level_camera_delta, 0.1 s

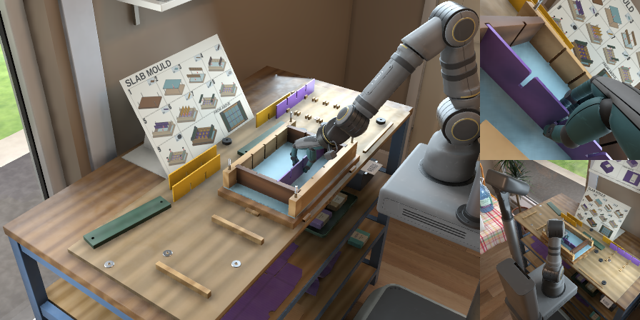R 161 819 1176, -7 100 7, -82 -9 56, 9, tips 13 28 104, 18 49 106, 4 49 105. Base. Camera 879, 0 56 83, 100 1 0

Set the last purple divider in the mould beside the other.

R500500500500500500508t500497500i500505500m500505500 B500500500
